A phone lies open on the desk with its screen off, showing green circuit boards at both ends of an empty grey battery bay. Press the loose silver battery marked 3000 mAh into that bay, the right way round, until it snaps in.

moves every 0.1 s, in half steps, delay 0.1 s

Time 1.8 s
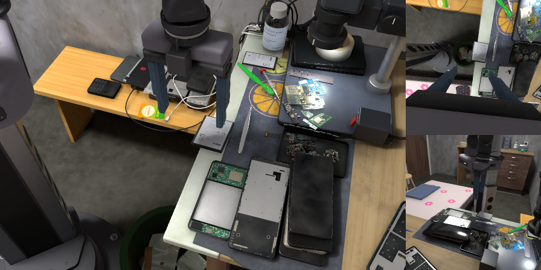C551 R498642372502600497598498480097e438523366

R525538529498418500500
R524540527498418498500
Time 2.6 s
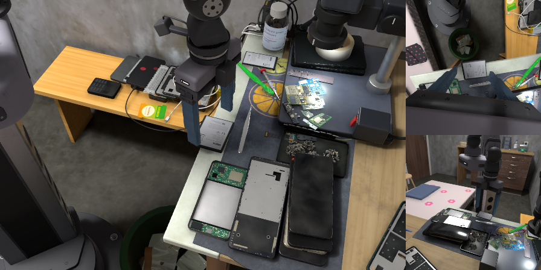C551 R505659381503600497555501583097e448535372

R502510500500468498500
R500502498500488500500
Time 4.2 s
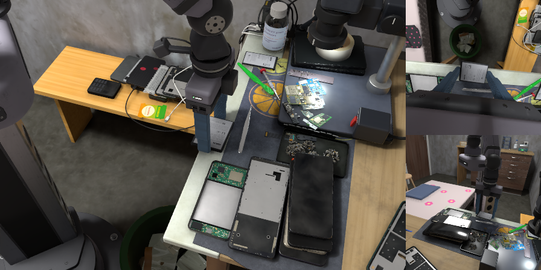C551 R506666381503600498536501593082e452540372

R500500500500500500490
R500500500500500500490
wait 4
R500496500
R500490498
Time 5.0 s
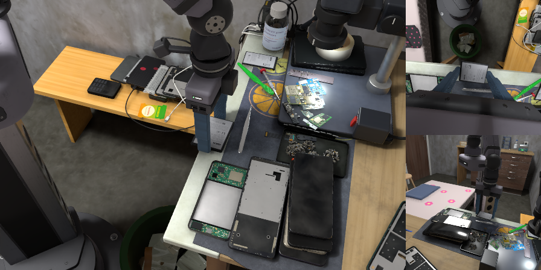C551 R506666381503600498536501593082e452540372

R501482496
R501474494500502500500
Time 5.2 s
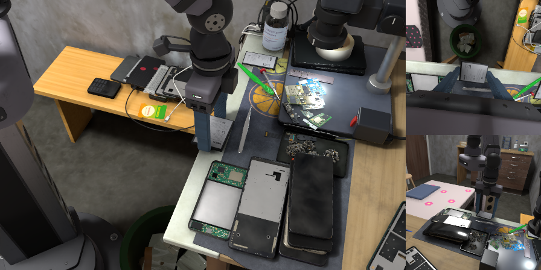C551 R506664381503600498536501593082e451539372

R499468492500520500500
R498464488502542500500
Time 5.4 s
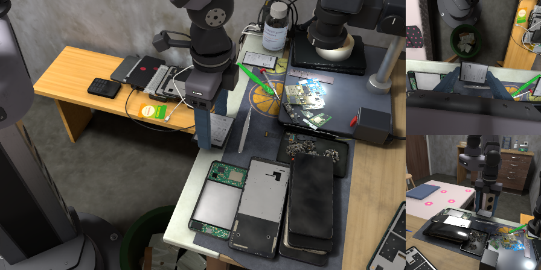C551 R506661380503600498539501592082e450538371

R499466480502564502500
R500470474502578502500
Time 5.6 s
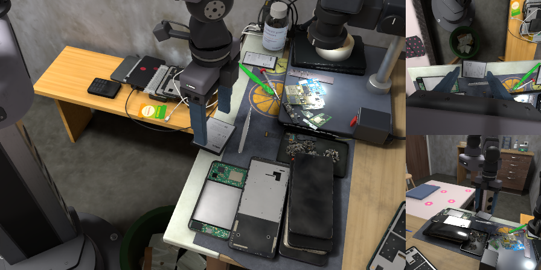C551 R506656378502600498563500578083e448534370

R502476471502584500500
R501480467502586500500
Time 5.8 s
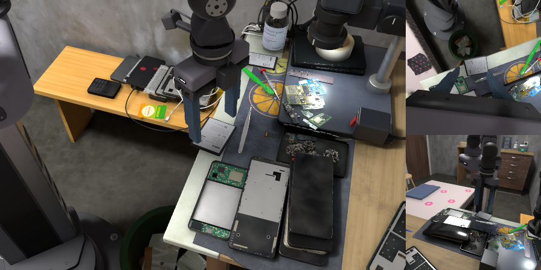C551 R506654376502600499579499561082e448534369

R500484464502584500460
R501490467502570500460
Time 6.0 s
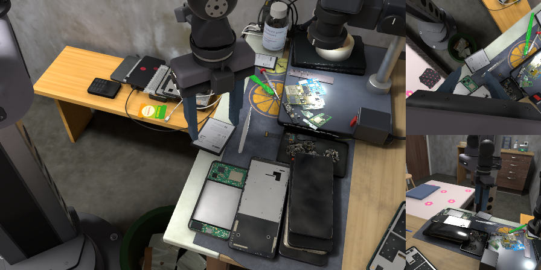C551 R506651371502600499597498524067e446531366

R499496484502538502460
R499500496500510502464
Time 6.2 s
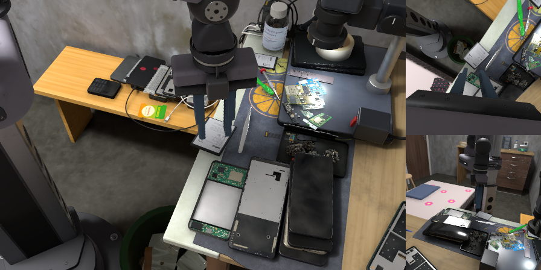C551 R506651369502600500600498508027e446531364

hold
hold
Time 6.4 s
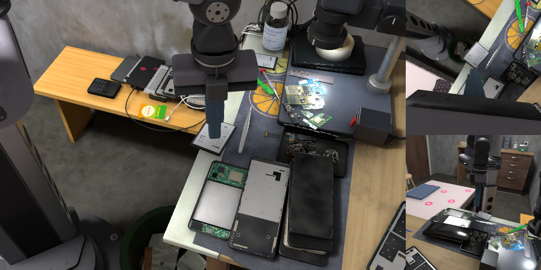C551 R506651368501600499600499507000e447531364

R500502502500490500540
R501504506500480500540
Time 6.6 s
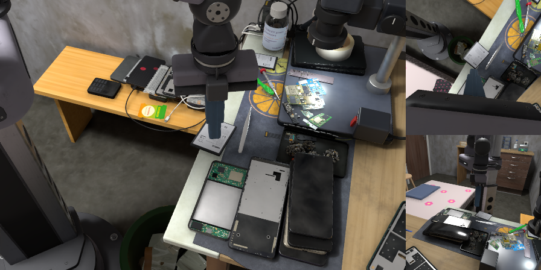C551 R506651368501600499600499508000e447531364

R500506512500470498540
R499508518498464498540
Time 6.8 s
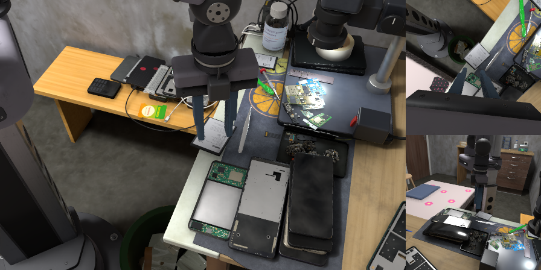C551 R506652369501600499598499518054e447532365

R499510520498462498540
R501512520500464498516
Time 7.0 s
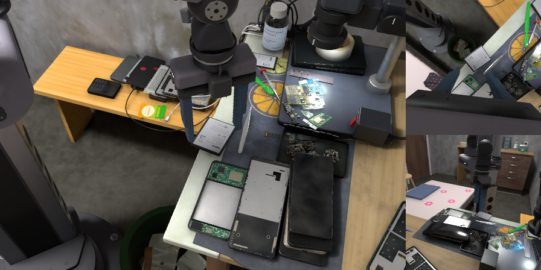C551 R506653372502600499594498535095e447532366

R501512518500464498500
R499514518498462498500
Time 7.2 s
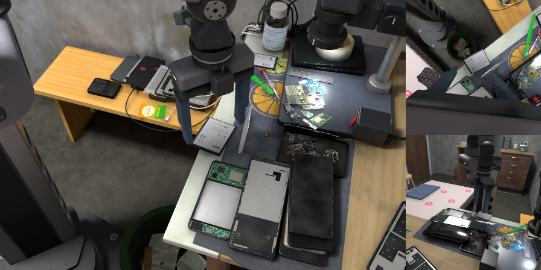C551 R506654374503600499588498548097e447533367

R499514518498462498500
R501516516498464500500
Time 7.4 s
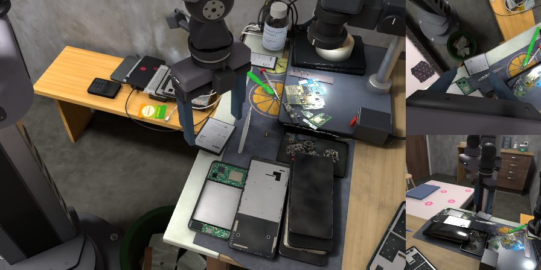C551 R506655376504600498582498558097e447533368

R500516514498464500500
R500518512500464498500
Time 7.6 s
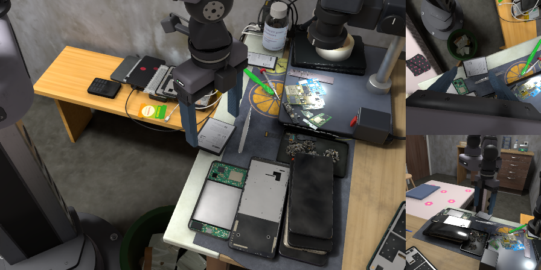C551 R506658378504600498570499571097e448535370

R500516510500462498500
R501514506498464498500
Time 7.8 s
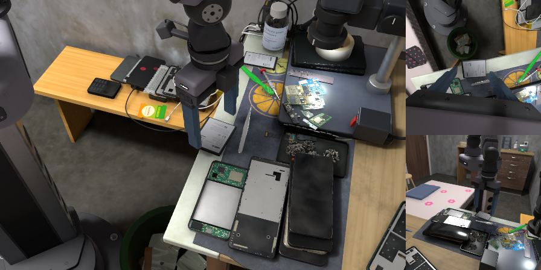C551 R506659379505600499562498578097e449535370

R502510502498472498500
R500506500500480500500
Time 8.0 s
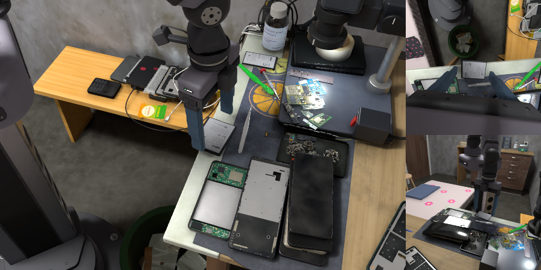C551 R506661379505600498549499587097e449536371

R500502500500490500500
hold
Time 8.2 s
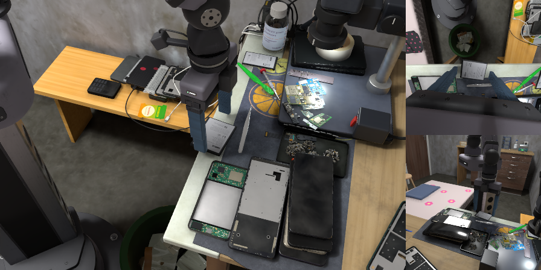C551 R506661379505600499545499589097e449536371

hold
hold
R500512500501502504500
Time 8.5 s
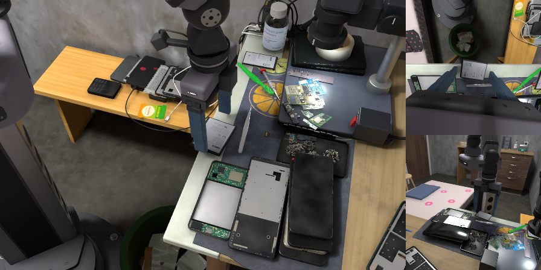C551 R506661379505600498545499589097e449536371

R500522500501502506500
R500522498
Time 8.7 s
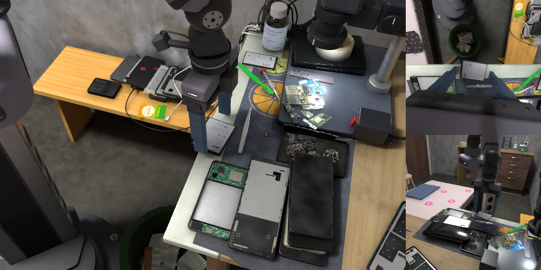C551 R506664379503600499546500589097e451539371

R500514498
R500508500
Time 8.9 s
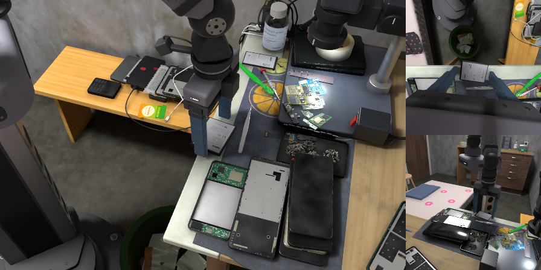C551 R506665379502600499546500589097e452540371

R502504502
hold
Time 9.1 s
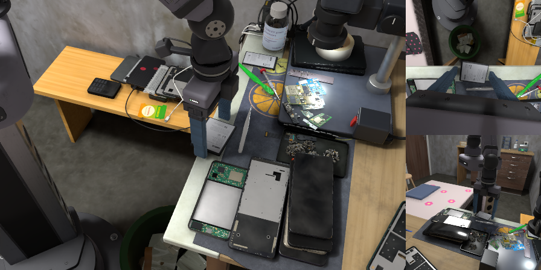C551 R506666379503600499546500589097e452540371

hold
R500500500500502500460
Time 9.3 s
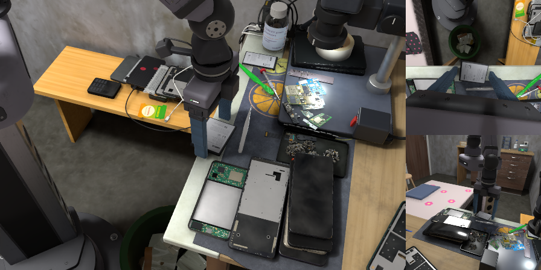C551 R506666379503600499546500589097e452540371

R500500500500502500460
R500500498500500500460
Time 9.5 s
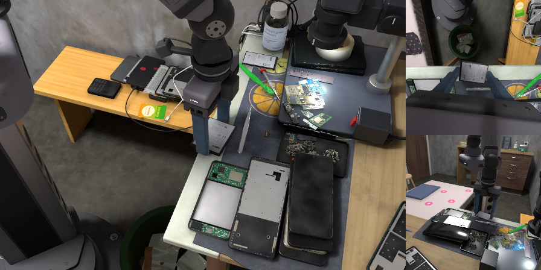C551 R506666379503600499547500588082e452540371

R500500500500500500490
R500500500498500500490
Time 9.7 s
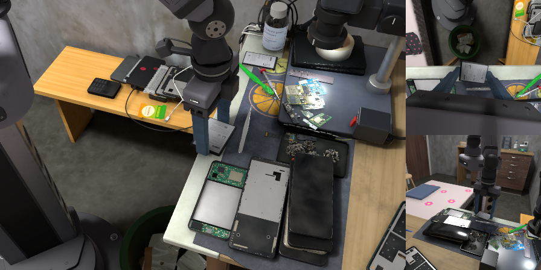C551 R506666379503600499547500588082e452540371

R500500500498500500490
R500500500500500500500
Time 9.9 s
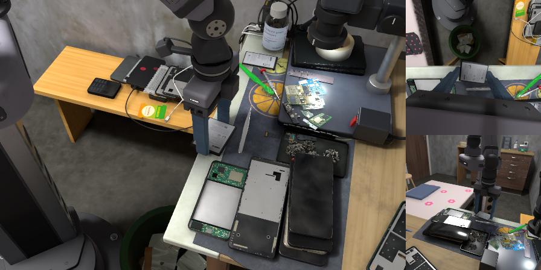C551 R506666379503600498547501588082e452540371

hold
hold
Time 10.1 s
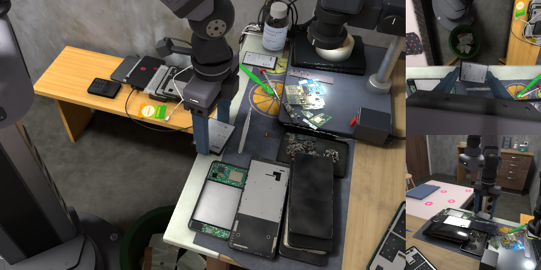C551 R506666379503600498547500588082e452540371

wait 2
R500496500
R500490500
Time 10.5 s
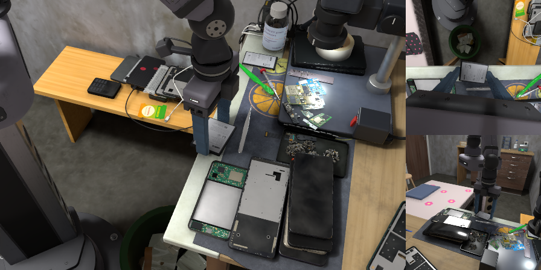C551 R506666379503600498547500588082e452540371

R500482498
R499474494500502500500
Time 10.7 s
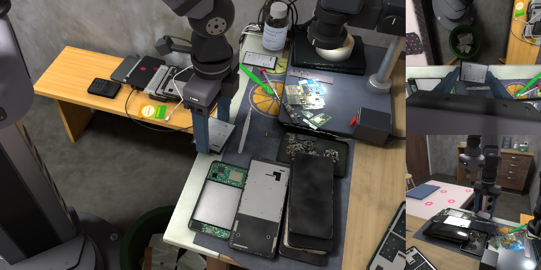C551 R506664379503600498547500588082e451539371

R500468490500520500500
R500466488502540500500
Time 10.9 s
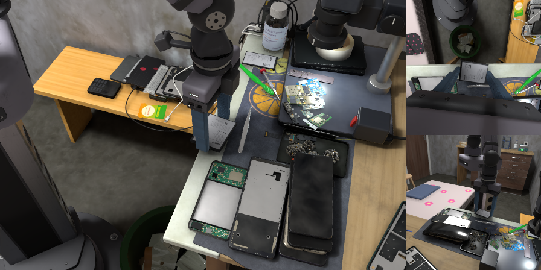C551 R507660378503600498552500585082e450537370

R499468482502560502500
R499470478502576502500
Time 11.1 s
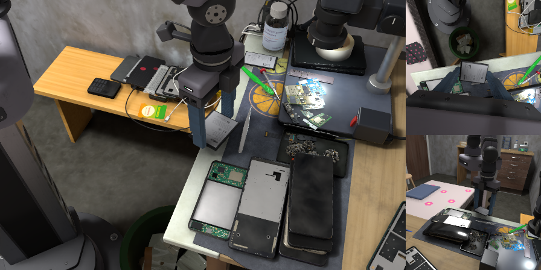C551 R506657377503600499565499576082e449536369

R500474474502582500500
R499478470502580500500
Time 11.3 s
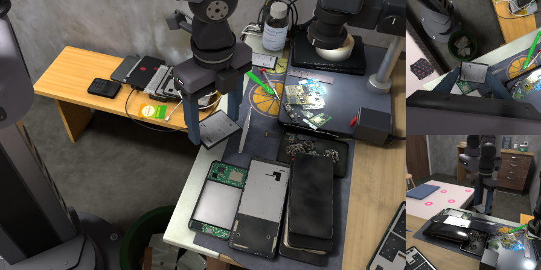C551 R506654373502600499589499546082e447533367

R501484465502580502500
R500488464502582502500
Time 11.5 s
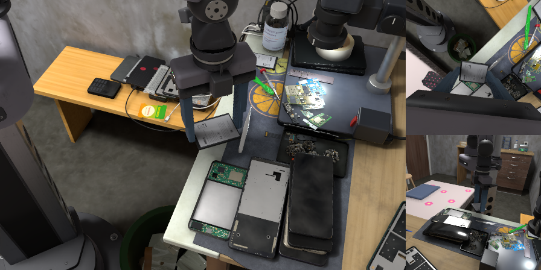C551 R506652369502600499599499517082e447532365

R500492464500582500500
R500496462500582500500
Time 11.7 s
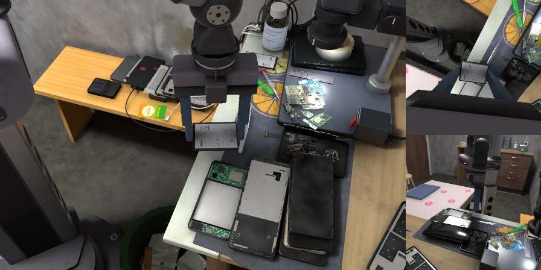C551 R506651365501600499599498485082e446531363

R500500462502582500500
R500504462502584500500
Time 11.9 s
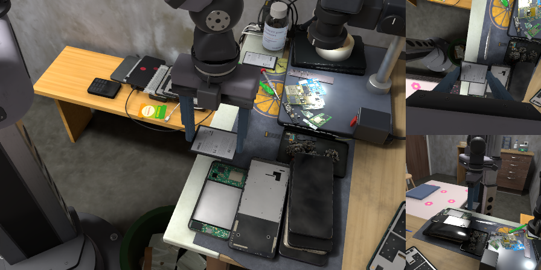C551 R507651361501600499589498455082e447531361

R500506462502584502500
R500508464500582502500
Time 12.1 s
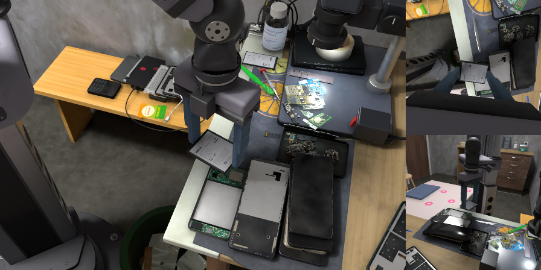C551 R506651357501600500570499429082e447532358

R500510464500582500500
R500512464500582500500
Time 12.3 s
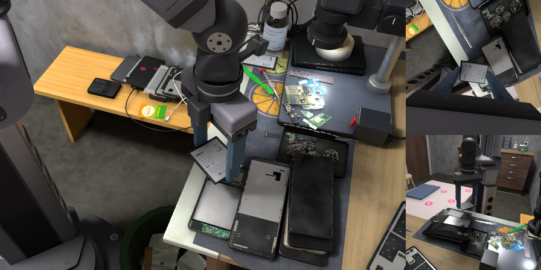C551 R507652353501600499544499410082e448532357

R500514464502582500500
R501518465502580500500
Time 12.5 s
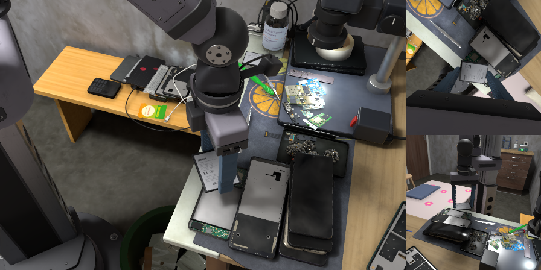C551 R507654349501600500514500401082e448534354

R499520468500574500500
R499520470500564500500
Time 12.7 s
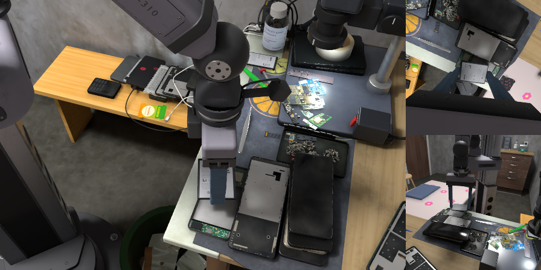C551 R507656345500600500485500401082e449535352

R500520474500538500500
R501518478500514500500
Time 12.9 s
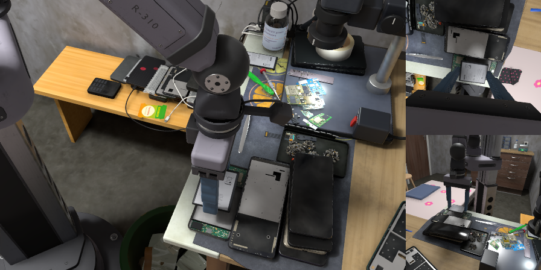C551 R506658343500600500470500404082e450536351

R501514484
R501510492
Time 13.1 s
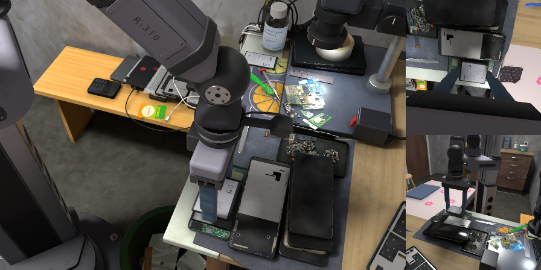C551 R507660340500600500468500405082e451538350

hold
R500500498
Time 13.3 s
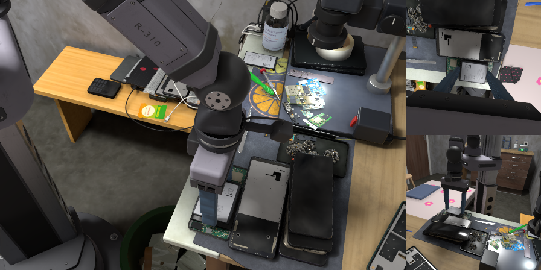C551 R507661340500600500468500405082e451538349

hold
hold
R502504502
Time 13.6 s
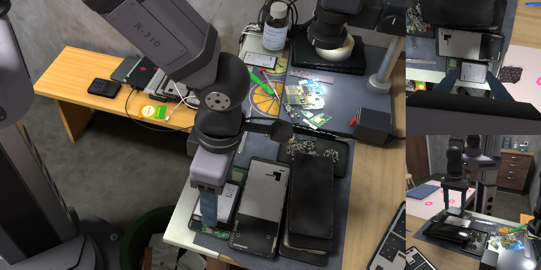C551 R507661340500600500468500405082e451538349

R502510502
R504514501498500498500
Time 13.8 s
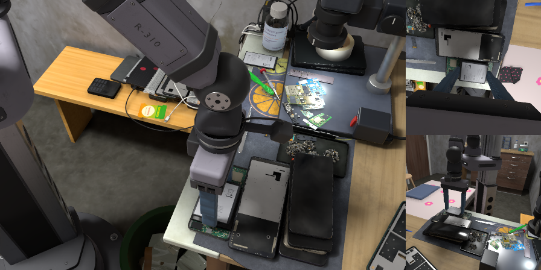C551 R507661340500600500468500405082e451539349

R504512499
R502508500500500500500
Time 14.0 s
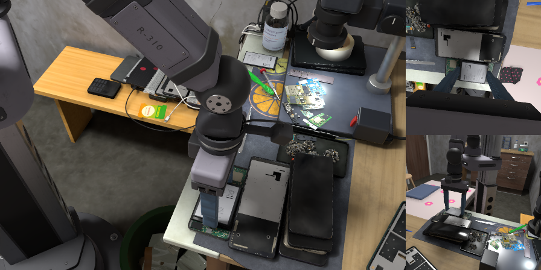C551 R507663340501600499468499405082e452540350

R502504500
R500504500
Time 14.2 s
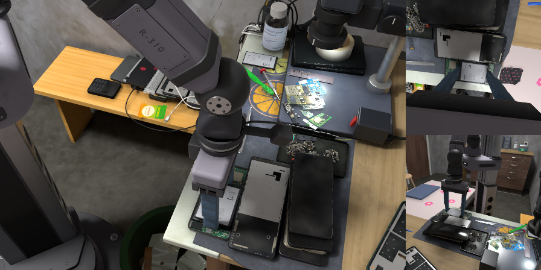C551 R508664340501600499468499405082e452540350

hold
hold
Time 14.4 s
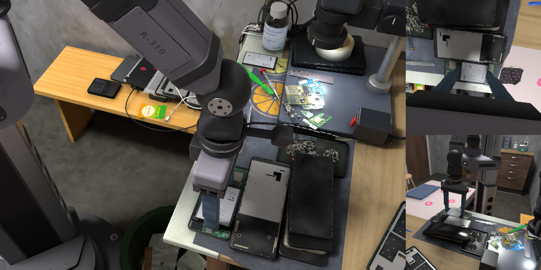C551 R508664340501600499468499405082e452541349

R500500500
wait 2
R500500500500500500510
